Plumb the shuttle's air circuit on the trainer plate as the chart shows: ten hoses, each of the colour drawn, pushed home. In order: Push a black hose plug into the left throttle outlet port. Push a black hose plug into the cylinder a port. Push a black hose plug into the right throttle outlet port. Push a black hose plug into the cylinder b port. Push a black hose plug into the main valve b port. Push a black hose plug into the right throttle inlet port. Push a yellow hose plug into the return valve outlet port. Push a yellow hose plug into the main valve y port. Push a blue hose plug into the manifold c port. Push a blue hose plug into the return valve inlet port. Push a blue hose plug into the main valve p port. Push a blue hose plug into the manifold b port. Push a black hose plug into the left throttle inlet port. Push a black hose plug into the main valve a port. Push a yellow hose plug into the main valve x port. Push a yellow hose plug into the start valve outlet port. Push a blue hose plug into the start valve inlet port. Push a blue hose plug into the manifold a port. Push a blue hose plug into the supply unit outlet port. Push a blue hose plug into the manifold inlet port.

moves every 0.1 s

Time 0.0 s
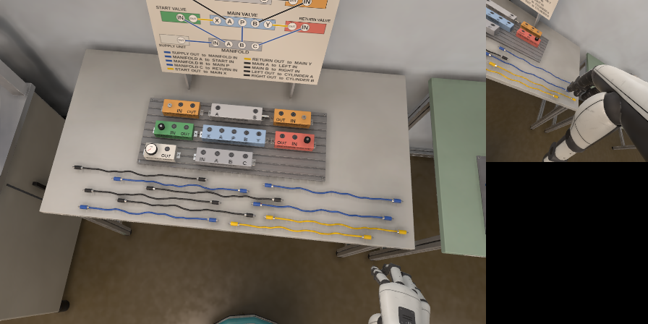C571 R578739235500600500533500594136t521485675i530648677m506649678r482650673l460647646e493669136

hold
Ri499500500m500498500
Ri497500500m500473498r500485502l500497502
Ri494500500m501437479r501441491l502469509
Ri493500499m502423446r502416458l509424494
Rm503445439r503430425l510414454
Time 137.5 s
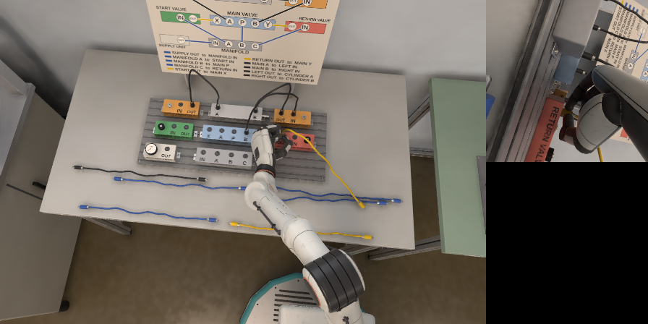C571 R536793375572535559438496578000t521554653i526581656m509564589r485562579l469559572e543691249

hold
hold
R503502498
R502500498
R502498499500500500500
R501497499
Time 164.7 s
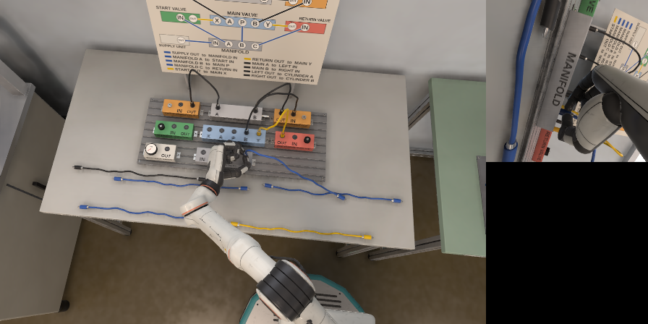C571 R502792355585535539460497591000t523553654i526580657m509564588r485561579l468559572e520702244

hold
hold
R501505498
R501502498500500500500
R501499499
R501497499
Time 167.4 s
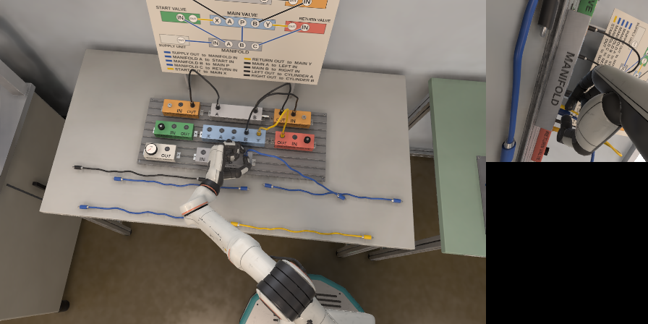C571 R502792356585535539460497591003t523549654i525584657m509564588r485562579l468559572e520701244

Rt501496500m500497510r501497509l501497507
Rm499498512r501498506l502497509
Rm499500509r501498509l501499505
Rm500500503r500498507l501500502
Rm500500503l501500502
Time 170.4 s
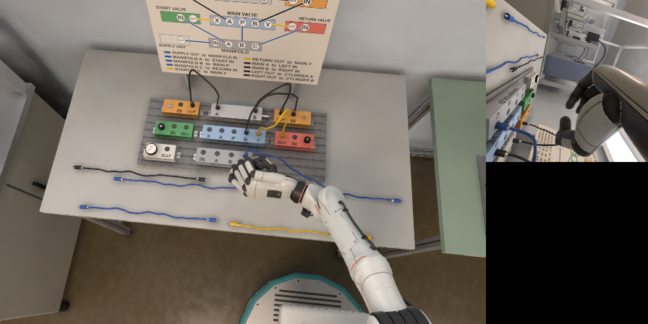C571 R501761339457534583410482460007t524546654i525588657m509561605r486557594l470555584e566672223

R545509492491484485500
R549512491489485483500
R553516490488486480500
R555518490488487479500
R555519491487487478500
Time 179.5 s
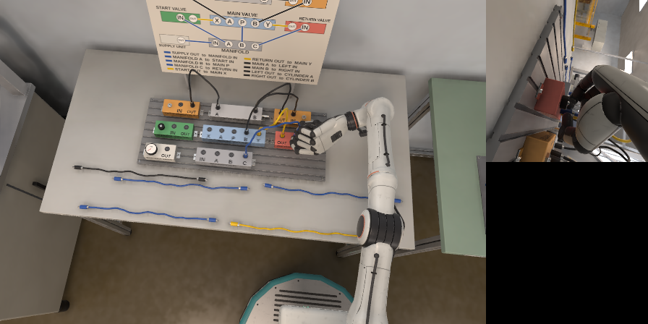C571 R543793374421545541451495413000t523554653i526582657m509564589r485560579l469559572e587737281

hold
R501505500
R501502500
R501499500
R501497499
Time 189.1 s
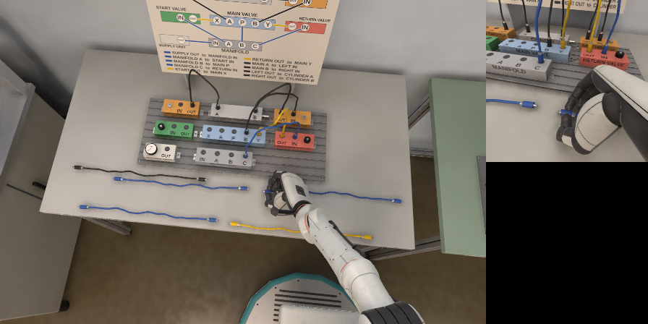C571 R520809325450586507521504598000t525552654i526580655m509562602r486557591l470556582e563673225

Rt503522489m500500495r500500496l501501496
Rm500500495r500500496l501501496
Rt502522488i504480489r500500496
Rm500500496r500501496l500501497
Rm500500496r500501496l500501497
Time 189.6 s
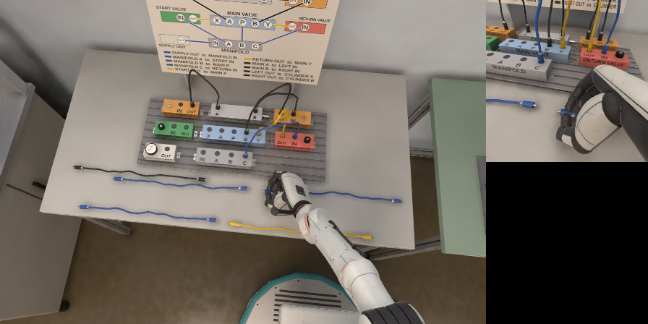C571 R520809325449586507521504598000t525552654i526580655m509562596r486557586l470557577e564673225

R500500498
R500495498499500501500m500500496r500501496l500501497
R499487499
R498478499500500500500t502519490i504483491m500501497r499501497l500501497
R491474496501498497500t501514493i502487494m500501497r499502498
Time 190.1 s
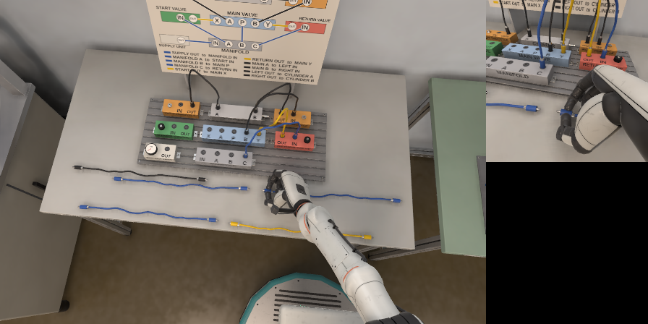C571 R519802324449586507521505598000t525552654i528580656m509562590r486558580l469559573e564672220

R479472491502495493500t501516492i502486492m500502498l500501498
R466469487503492489500t502518490i502484490r500502499l500500499
R455466483504491486500t502520489i504482489r500502499
R449464480504490484500t502522488i504480488l500500501
R447464480504489483500m500500501
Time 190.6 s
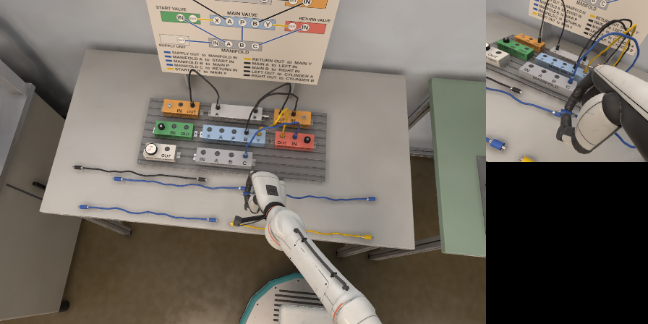C571 R499784317471595507507495600000t525553655i526580656m509564588r486561579l468559572e564669206

R447465483504489482500
R446465488505489479500t503522487l501500500
R449468496505490477500
R455473506505492475500
R466482516505493474500
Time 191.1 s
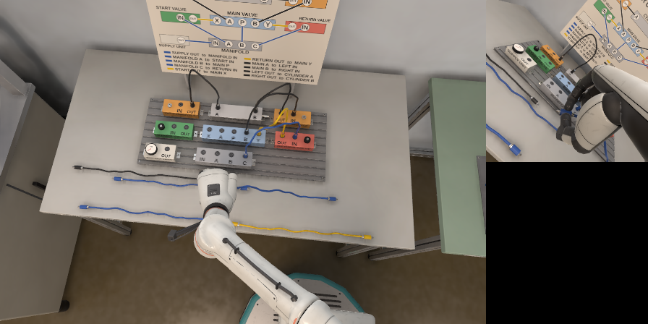C571 R475767316512598515487487598000t526553654i527580656m509564589r486561579l469560572e553671210

R476491525505495474500
R486499535504496474500
R494507543504497473500
R503513550504498473500
R510519553504498474500
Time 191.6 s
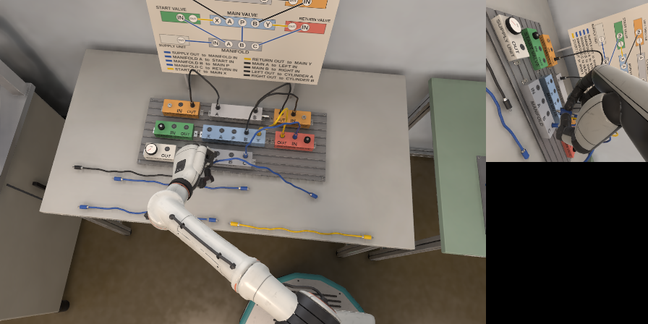C571 R472767336552583521477490597000t526553654i527580656m509564589r486561579l469560572e529685228

R516522555503498475500
R520525555503498477500
R522525553502499479500
R523525551502499481500
R521523545503498484500
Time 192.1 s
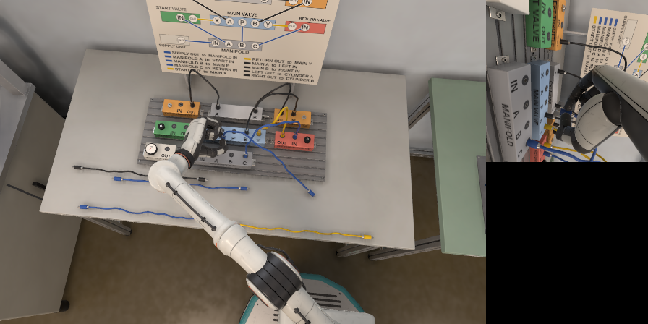C571 R485779368582552523473499596000t526553654i527580656m509564589r486561579l469560572e515712249

R518520536503498487500
R514514527502499490500
R510509517501499494500
R506505508501499497500
R503502503t502520489i503481489
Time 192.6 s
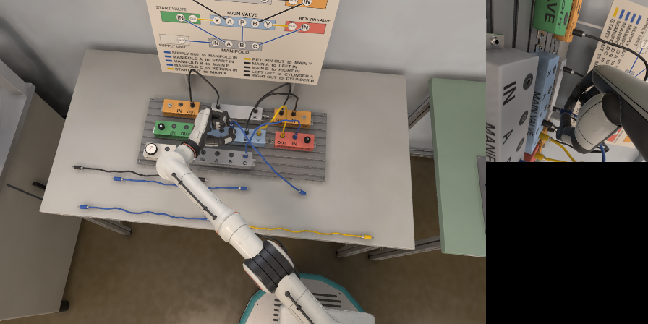C571 R491784378588541524473501596000t526553654i527580656m509564589r486561579l469560572e513727257

Rt501516491i502485491m500501498r499501499l500500499
R501499499t501512494i502489494m500501497r499501498l500501499
Rt501510495i502491495m500500499r500501499
Rt500510495l501500500
Rr500500501l501499501
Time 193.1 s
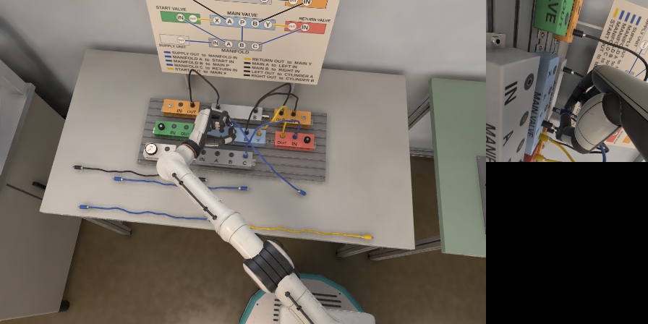C571 R491785379588541525473500596000t526552654i526580656m509564587r486562578l468560571e513727257

hold
hold
R503503499501500502500
R505506500503500503500
R506507500503500503500
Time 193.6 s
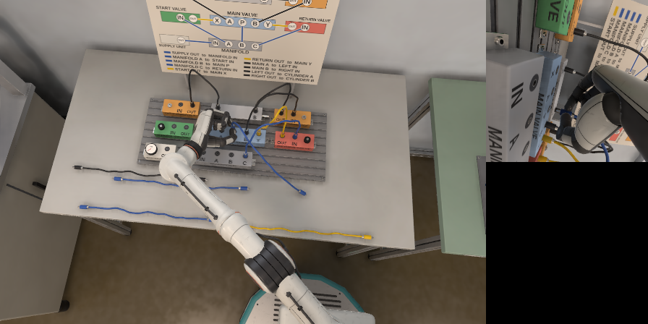C571 R492787379587542526473497596000t526553654i526580656m509564588r486562579l468560572e514726257

R504506499t501512494i502489494m500500501
R502505499t501514493i502487493
R501505499t501510495i502490495
R501505499i502491495
R501504499
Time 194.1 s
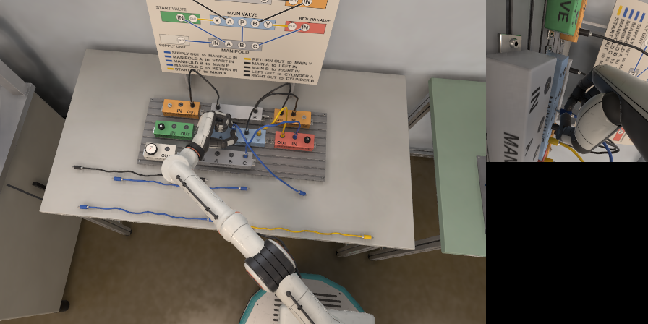C571 R493790379586543526473496596000t526552654i527580656m509564588r486562579l468560572e514726257

R501504499t500510495
R501505498t500511495i501490495
R502506498t501514494i502488494
R502508497t502516492i503486492
R503509497t503518491i503483491
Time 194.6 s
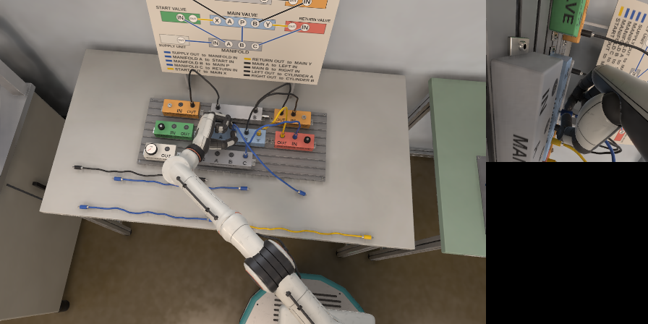C571 R492792379586543527472496596000t524553654i527580656m509564588r486562579l468560572e514727257

R503510496t504520490i504481489
R502511497t505522488i505479487
R502512497499500500500
R503512497t504521488
hold
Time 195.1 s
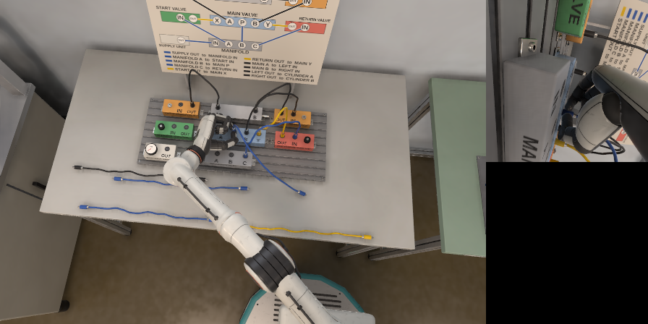C571 R493794379586544527472495596000t523554654i526580656m509564588r486562579l468560572e514727258

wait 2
R502504498
R501501498500500500500
R501499499
R500497499
R500496499
Rt504520489i504481488
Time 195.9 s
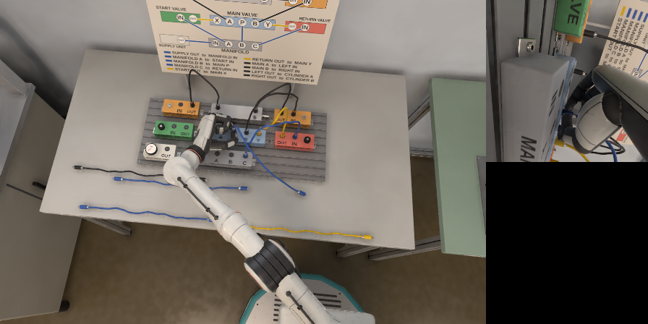C571 R493794379586544527472495596000t524553654i526580656m509564588r486562579l468560572e514727257

Ri504480488
Rt504522488
R500498499t502517491i502484491
Rt500506497i500494497
Rt500499500i500501500
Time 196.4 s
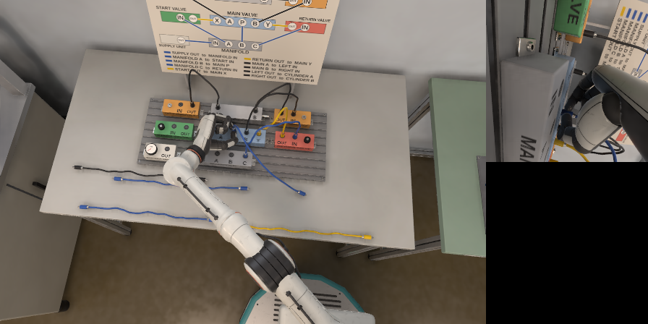C571 R493793379586543527472495596000t524553654i526580656m509564588r486562579l468560572e514727257

Rt500499500
Rt500498500i500502500
Rt500498500i500502500
Rt500495500i500506500m500499503r500499502l500499502
Rt500495500m500499508
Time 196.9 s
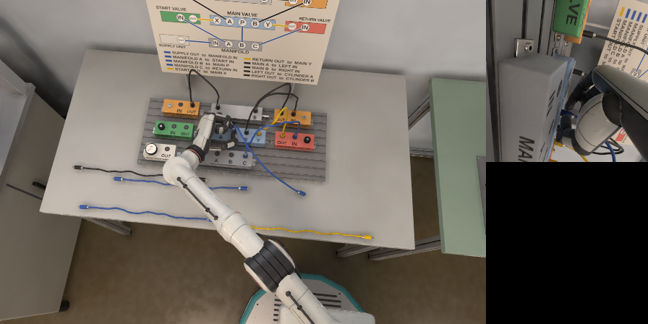C571 R492793379586544527472495596005t524548655i526585656m509564590r486561580l468559573e514727257

Rt500497500i499503500m500499508r500497508l501497507
Ri499501500m499500509r500498505l502496506
R500498498m499500508r500498509l502498507
R495494497m500498506r500499507l501500505
R488490494500499500500m500499505r500499506l500501504
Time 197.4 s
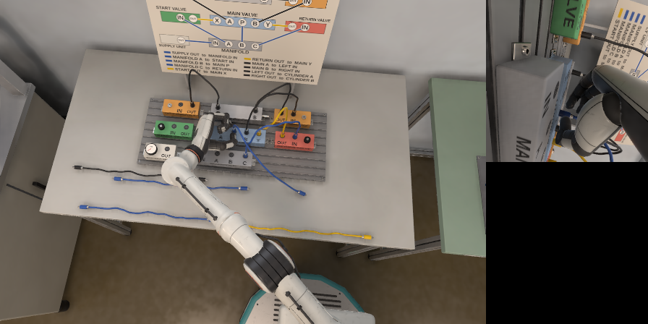C571 R491792379586544527472495596007t524546655i525588657m509561603r486558591l469556582e514727257

R483487489499497498500l500500503
R482486485498494495500r500500502
R488488482497489492500r500500501
R496493479495484490500
R503496476494481489500l501500500
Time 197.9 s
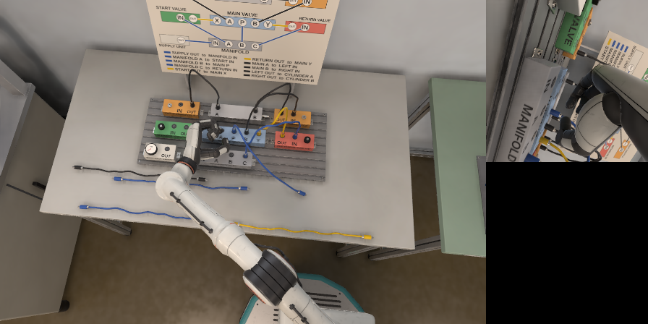C571 R484786370584534543453506588007t524546655i525588657m509561605r486557594l469556584e513716250

R505497475494480491500
R506496473493478493500
R507495470491477494500
R508495468490476496500
R508495468490476498500
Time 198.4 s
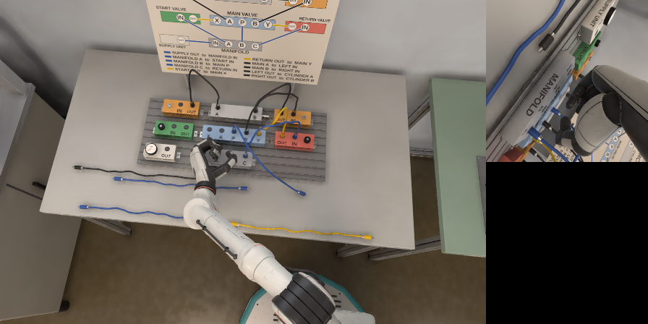C571 R485784356562532572422525557007t524546655i525588657m509561605r486557594l470556584e528691237

R509494467489477500500
R511493466488477501500
R513493467487478501500
R515494468485479501500
R516495472485481501500
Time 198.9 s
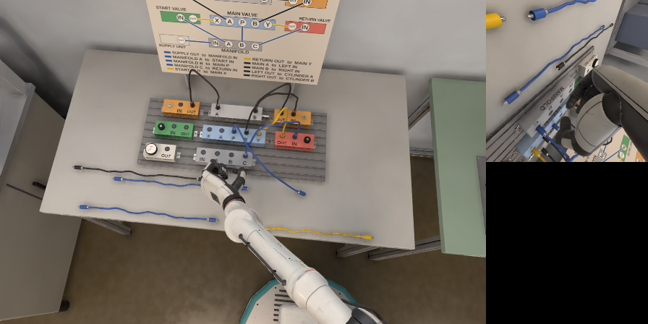C571 R488782339527549583406533512007t524546655i525588657m509561605r486557594l470556584e550674221

R515496477487484500500
R516498480487485499500
R520500481485485498500
R526502482483485497500
R527500485483486495500
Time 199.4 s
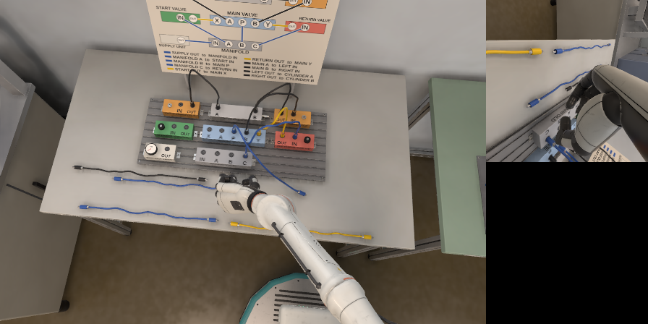C571 R496782327505569573410534474007t524546655i525588657m509561605r486557594l470556584e561670213

R528500487482485494500
R529501490482485493500
R531501494482485493500
R532502498482485493500
R535503500481484493500
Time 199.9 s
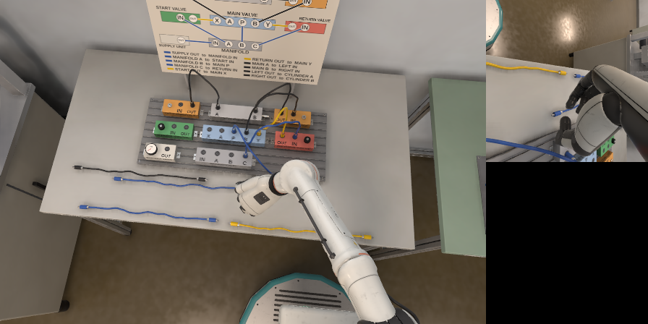C571 R512784320495588547428530438007t524546655i525588657m509561605r486557594l470556584e562672222

R537505503481483493500
R538506506482482493500
R540507509483481494500
R542508510484481496500
R539508511486483498500
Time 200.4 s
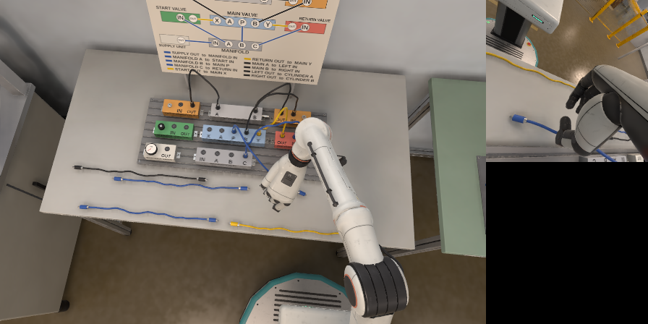C571 R532788322491598516457510410007t524546655i525588657m509561605r486557594l470556584e562684246

R534508511489484498500
R528507510492487498500
R519505507495491499500
R510502503
hold
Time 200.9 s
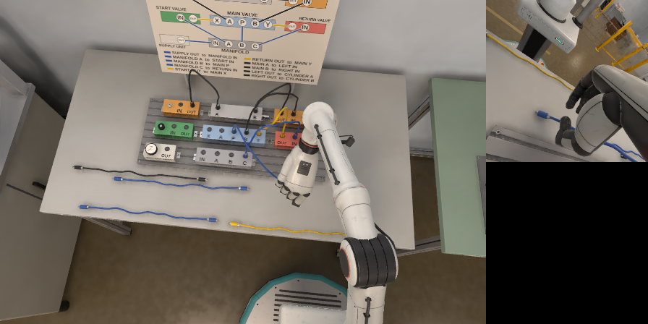C571 R542791324490599503474500404007t524546655i525588657m509561605r486557594l470556584e563694258

R501499500500500499500
R501499500
hold
R502502498501501499500
R505508497503503497500
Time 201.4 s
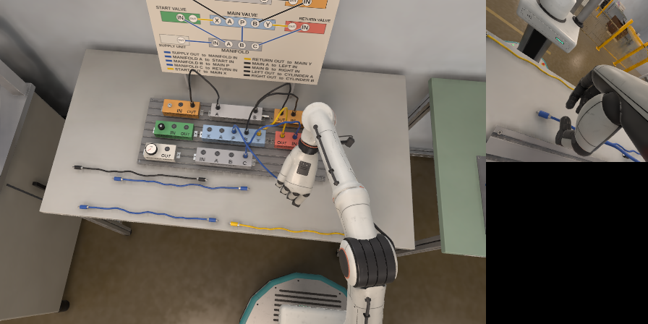C571 R543792324492600504473501404007t524546655i525588657m509561605r486557594l470556584e563694258

R509514495505504495500
R512518493506503494500
R511518493507502494500
R508517495506501495500
R504514498505500497500
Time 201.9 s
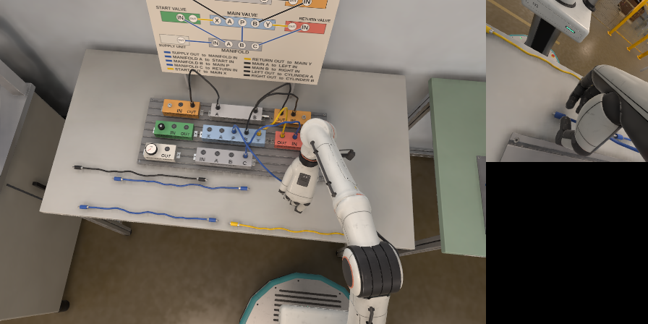C571 R548802323502599514469514406007t524546655i525588657m509561605r486557594l470556584e563690254

R501512500
R498510501
R497509501
R498507501
hold
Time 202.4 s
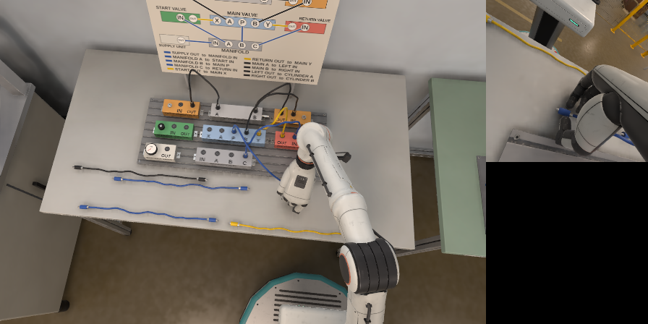C571 R547807324503599515470516406007t524546655i525588657m509561605r486557594l470556584e562692255

R500500499
Rt500501500i500498500
Rt500505500i500495500
hold
Ri500495500
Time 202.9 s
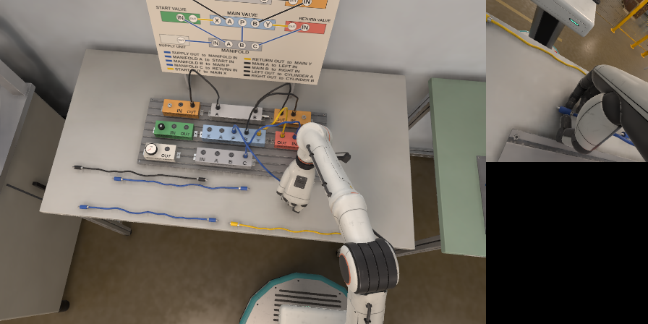C571 R547808324503599516470516406001t524550655i525584657m509561605r486557594l470556584e562692255

Rt501503500i501495500
Rt501500499i501497499
Rt501509495i502490494m500500497r500500497l500500497
Rt502517490i503482489m500500495r500500496l501500496
Rt503523488i504478487r500500496
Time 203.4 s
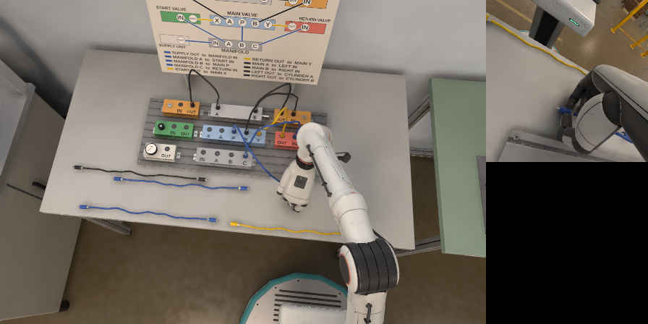C571 R547808324503599516470516406000t524552653i526580655m509562601r486557591l470556581e562692255

Rm500500495r500500496l501501496
Rt503521490m500500496r500500496
Rm500500496r500501496l501501497
Rm500500496r500501496l500501497
Rm500500496r500501496l500501497
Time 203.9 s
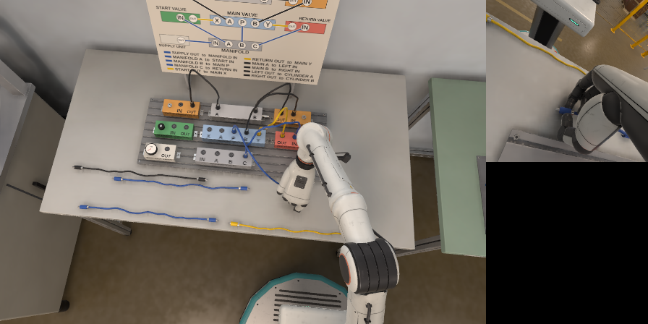C571 R547808324503599516470516406000t523553653i527580656m509562595r486558585l470557576e562692255

R501495499m500500496r499501496l500501497
R501489499m500501496r499501496l500501497
R499480499502502500500
R496474499504505501500m500502498r500502498l500501498
R491474499508509504500
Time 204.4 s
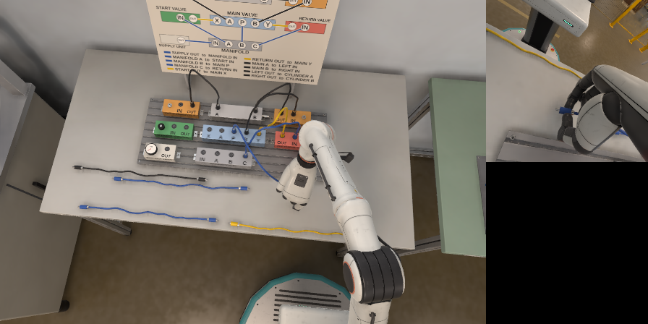C571 R546799324503598520464520409000t523553653i527580656m509563590r486560580l469559572e563688251

R486479498511513506500
R481481497515517507500
R477481498517518508500
R476481499518518508500
R476482500519518508500
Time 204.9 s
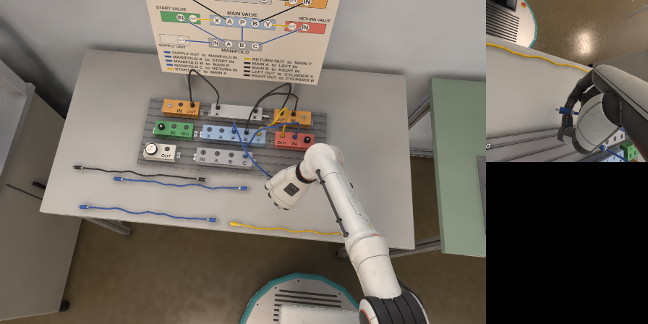C571 R534788326502588548434538434000t523553652i527580656m509564590r486560580l469559572e565675230

R475483500519517509500
R475484501519517509500
R474486504520517509500
R473488506520517509500
R473490507518517508500
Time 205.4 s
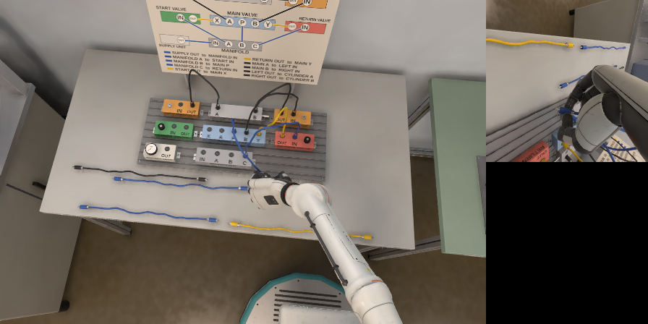C571 R520780330512567573413542475000t523553652i527580656m509564590r486560580l469559572e566669210

R473491508518517507500
R474494509517516506500
R475495511515516505500
R474496513514518504500
R473495514514519503500
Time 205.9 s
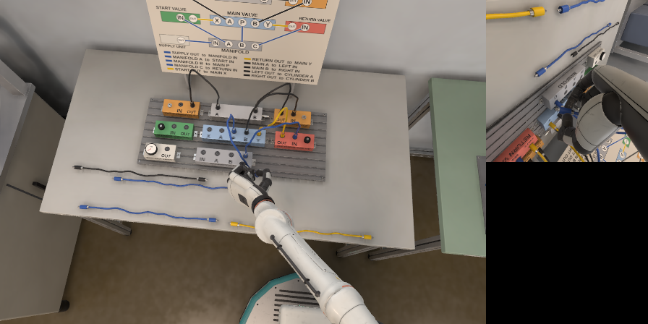C571 R508778338535547581408536519000t523553652i527580656m509564590r486560580l469559572e561670211

R474497515513520502500
R475501517512522502500
R477505518512523502500
R479507519512524502500
R481508519510524503500
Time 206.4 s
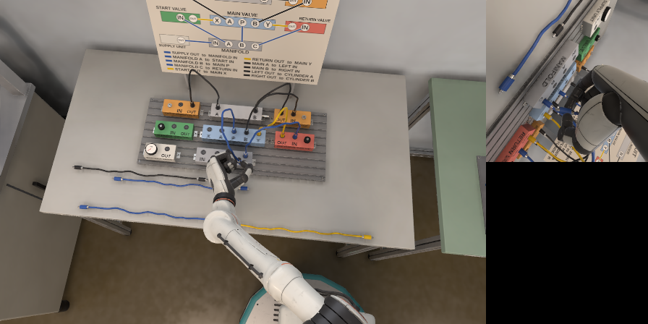C571 R498779347567534566426524563000t523553652i527580656m509564590r486560580l469559572e540679226

R483508519509525504500
R485508518509525505500
R487508517508524507500
R489508516507522508500
R491506514506518508500
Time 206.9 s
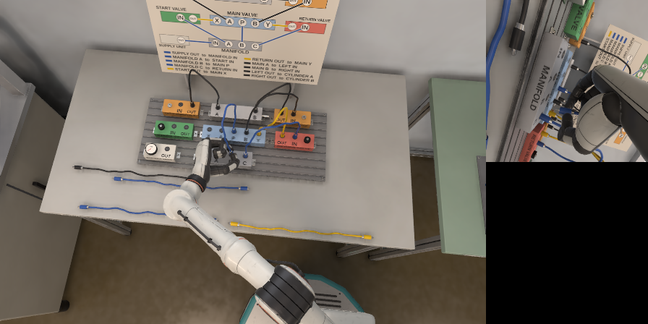C571 R492783355586538535460506591000t523553652i527580656m509564590r486560580l469559572e520699241

R494505510505514507500
R497503507504510505500
R498501503502505503500
hold
hold
